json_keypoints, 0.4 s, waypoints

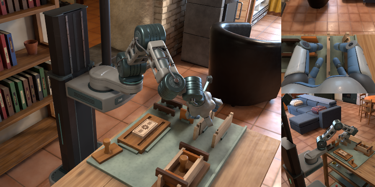R 592 23 100, -1 67 -74, 71 -52 -47, 53, tips 0 -36 158, 37 0 158, 0 36 158, -37 0 158. Base. Camera 950 -983 803, -48 71 -51, 82 57 2
{"arm": {"points": [593.2, -57.8, 188.7, 566.2, 41.4, 116.8, 618.2, 3.7, 82.3], "thumb": [0.0, -35.7, 157.5], "index": [37.1, 0.0, 157.5], "middle": [0.0, 36.2, 157.7], "ring": [-36.5, 0.0, 157.7]}, "base": [0.0, 0.0, 0.000]}

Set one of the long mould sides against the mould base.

{"arm": {"points": [592.9, -57.1, 162.1, 571.4, 38.0, 86.4, 612.8, 8.0, 59.1], "thumb": [0.0, -29.1, 157.0], "index": [28.1, 0.0, 156.5], "middle": [0.0, 27.7, 156.7], "ring": [-28.1, 0.0, 156.7]}, "base": [0.1, 0.0, -0.001]}
